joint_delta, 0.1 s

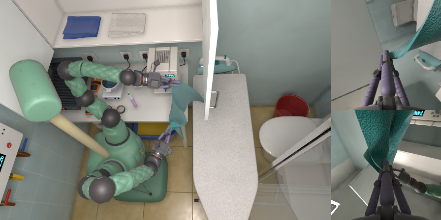R joints -13 9 20 136 124 70 -29, 403 97 1137, 41 91 12, -73 40 -55, 6. L joints -12 -42 21 117 -63 20 -31, 452 259 1331, 96 1 -28, -27 -23 -93, 6. Torso joints 170. Camera 543 -349 2297, -13 43 -89, 99 5 -12

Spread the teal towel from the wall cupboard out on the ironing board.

R537395505503439364540494 L506507512505541526556494
